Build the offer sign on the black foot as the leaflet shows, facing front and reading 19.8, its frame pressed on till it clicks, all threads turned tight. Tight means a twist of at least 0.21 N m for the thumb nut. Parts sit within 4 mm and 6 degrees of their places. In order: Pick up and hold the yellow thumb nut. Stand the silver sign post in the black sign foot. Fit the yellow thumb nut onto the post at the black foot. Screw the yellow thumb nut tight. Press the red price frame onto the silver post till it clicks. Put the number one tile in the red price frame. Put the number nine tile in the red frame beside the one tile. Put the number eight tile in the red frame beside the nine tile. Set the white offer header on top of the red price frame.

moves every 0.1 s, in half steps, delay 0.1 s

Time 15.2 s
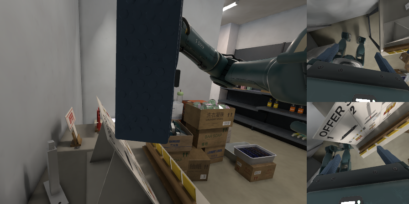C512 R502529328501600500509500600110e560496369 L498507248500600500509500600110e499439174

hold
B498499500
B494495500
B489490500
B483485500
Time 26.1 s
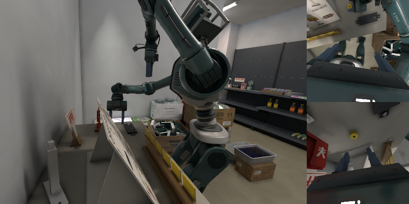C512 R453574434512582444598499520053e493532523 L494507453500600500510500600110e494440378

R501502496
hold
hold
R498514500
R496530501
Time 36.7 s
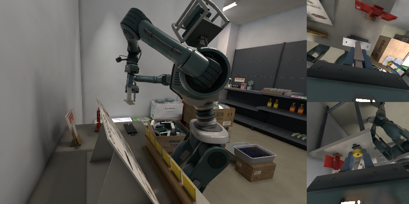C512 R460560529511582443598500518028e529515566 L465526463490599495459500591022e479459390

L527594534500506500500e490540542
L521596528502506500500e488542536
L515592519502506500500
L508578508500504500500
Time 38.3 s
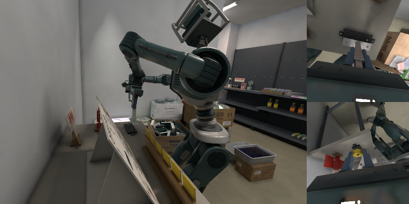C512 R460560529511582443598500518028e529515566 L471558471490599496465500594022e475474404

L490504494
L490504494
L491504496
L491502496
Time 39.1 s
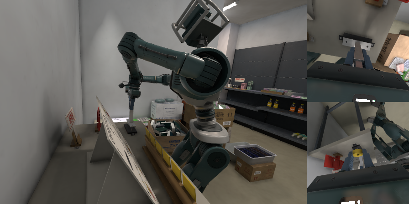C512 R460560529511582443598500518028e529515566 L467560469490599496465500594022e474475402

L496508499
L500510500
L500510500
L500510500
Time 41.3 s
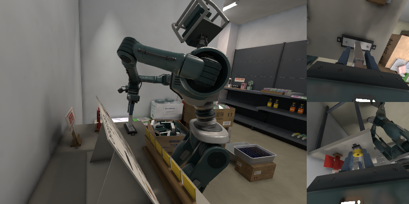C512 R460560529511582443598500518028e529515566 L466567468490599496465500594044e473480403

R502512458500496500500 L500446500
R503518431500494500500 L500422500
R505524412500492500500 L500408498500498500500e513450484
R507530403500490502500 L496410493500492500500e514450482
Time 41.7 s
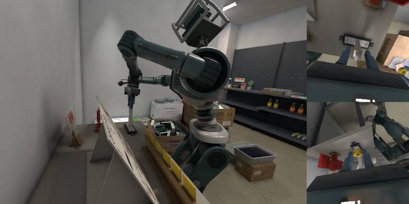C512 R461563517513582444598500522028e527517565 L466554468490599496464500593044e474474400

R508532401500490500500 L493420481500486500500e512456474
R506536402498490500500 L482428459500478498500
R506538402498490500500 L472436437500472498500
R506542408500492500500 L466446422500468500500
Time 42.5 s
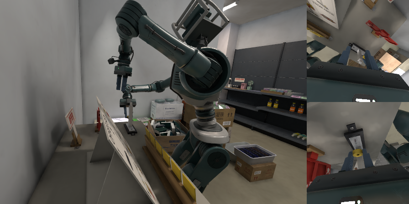C512 R463580480520582446594500535028e514530552 L455527442492599493431499572044e479459377

L461474409500464500500e517492438
L461478409500464500500e516498440
L458480407498464500500e517500446
L458482407498464499500e518502450
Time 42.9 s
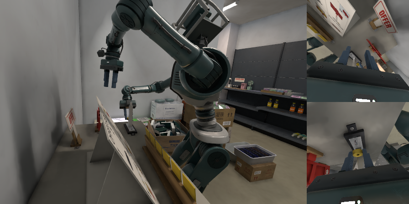C512 R463581479521582446593500536028e513531551 L446521422494599491413499550044e483457362

L458482405500464500500e518504450
L457484403500464500500e517506454
L459488403498466500500e515508461
L461490411498470500500e513508468
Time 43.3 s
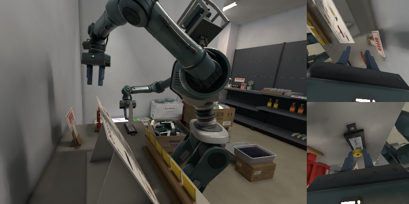C512 R463581479521582446593500536028e513531551 L437518403497599490404500527044e487458351

L466490422500476500500
L475492440500482500500
L484496463498488500500
L492498484
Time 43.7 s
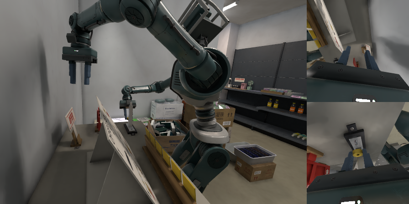C512 R463581479521582446593500536028e513531551 L429515385499599490400500507044e489460345

hold
L500502500500500500500
L500502500
hold
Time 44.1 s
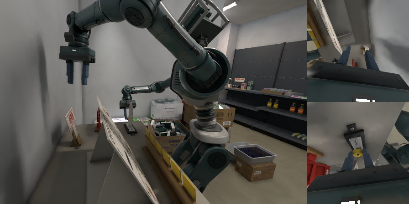C512 R463581480521582446593500536028e513531551 L429515384499599489400500506044e489460344

hold
R500502500
R498508500
R499512502500500502500
R500512502
R501510504502498501500
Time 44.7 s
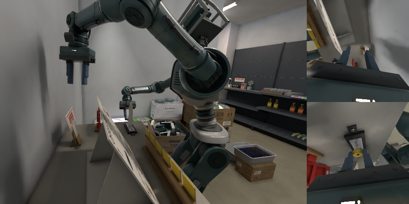C512 R463583480520582446593500536028e513531551 L429515384499599489400500506044e489460344

R499512502
R498512500
R500512500
R500510502
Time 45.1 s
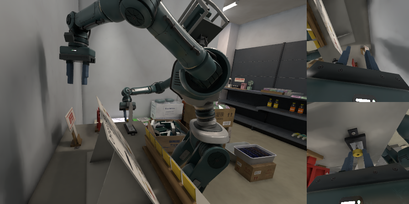C512 R463585480520583447593501537028e513532550 L429515384499599489400500506044e489460344

R500516502
R500500500
hold
hold
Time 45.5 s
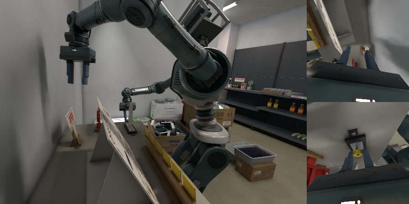C512 R463585480520582447593501536028e514532550 L429515384499599489400500506044e489460344

hold
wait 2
R502500500
R502504500
R500506500
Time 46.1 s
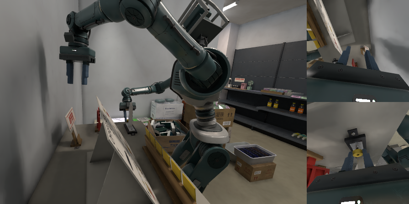C512 R463585480520583447593501537028e513532550 L429515384499599489400500506044e489460344

R500508502
hold
R500508500
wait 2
R500506500
R499506502
hold
R500506502
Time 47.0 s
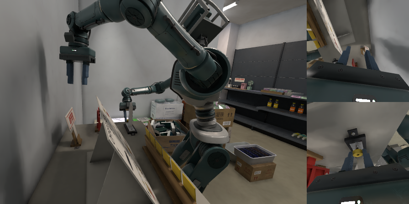C512 R463585480520582447593501537028e514532550 L429515384499599489400500506044e489460344

hold
R503506503
R502506501
R504508499
hold
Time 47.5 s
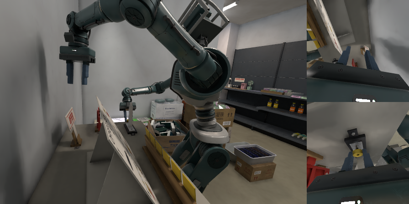C512 R463585480520583447593501536028e514532550 L429515384499599489400500506044e489460344

R501506498
hold
R501506496
R499506494
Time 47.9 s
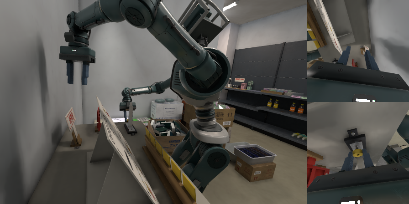C512 R463585480520583447593501536028e514532550 L429515384499599489400500506044e489460344

R497506497
hold
R495506497
R493506498
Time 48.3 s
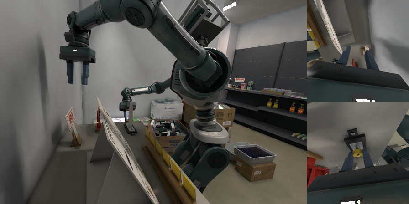C512 R463585480521583448593500537028e513532550 L429515384499599489400500506044e489460344

R494506500
R492506502
hold
R495504503
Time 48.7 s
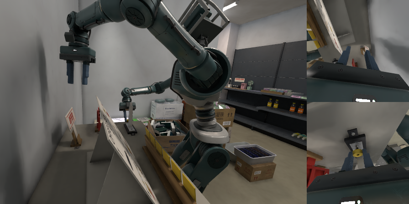C512 R463585480521582447593500537028e513532550 L429515384499599489400500506044e489460344

R495504505
R499504502
R501506504
R503506503
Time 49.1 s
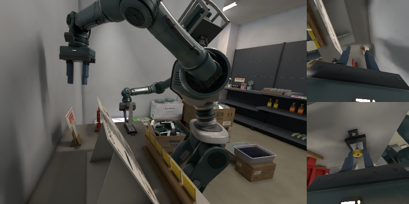C512 R463585480520582447593501537028e513532550 L429515384499599489400500506044e489460344

hold
R500502500
R498504499
R498504499
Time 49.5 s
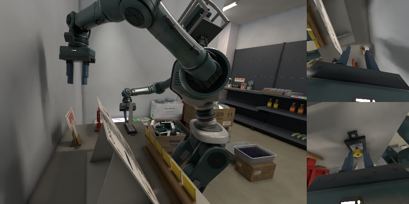C512 R463586481520583447593501536028e514532550 L429515384499599489400500506044e489460344

R500504500498500500500
R500506500
R500506500
R500506500
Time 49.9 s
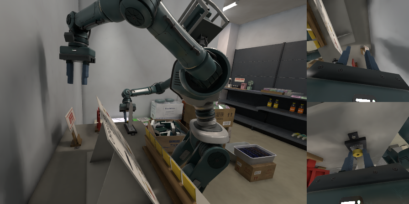C512 R463587481520582447593501536028e514533550 L429515384499599489400500506044e489460344

R500508500
R500510500
hold
R500508500501500498500
R502508500
hold
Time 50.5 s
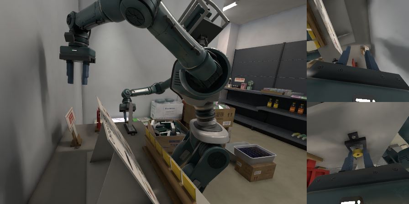C512 R463587481521582447593500536028e514533550 L429515384499599489400500506044e489460344

R502506500
R500500500500500500500
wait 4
R500500500500500500510
R500500500500500500506
hold
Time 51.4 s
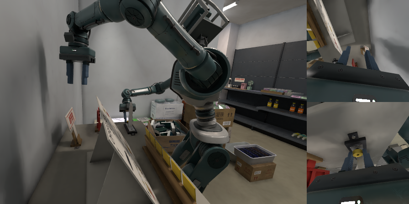C512 R463587481521582447593500536033e514533550 L429515384499599489400500506044e489460344

hold
R499502502
R496506509
R492508516
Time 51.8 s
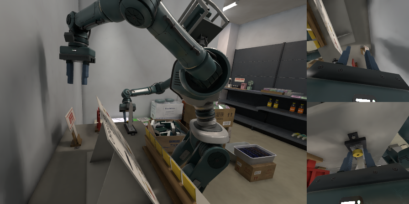C512 R463588481521582447593500536034e514533550 L429515384499599489400500506044e489460344

R484506518502500501500
R482502509
R499500471500500500500
R515500443
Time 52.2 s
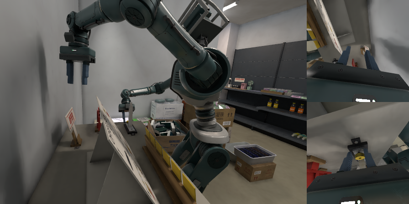C512 R461589484521582448593500537035e513533549 L429515384499599489400500506044e489460344

R525498452
R524498490
R505500538
R482502566
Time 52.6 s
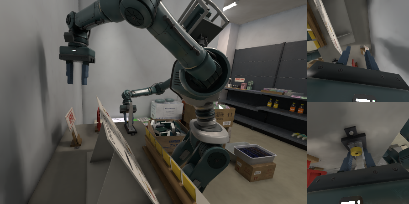C512 R465589477521583447593500537034e514534549 L429515384499599489400500506044e489460344

R473502548
R475502508
R496498458
R521500435
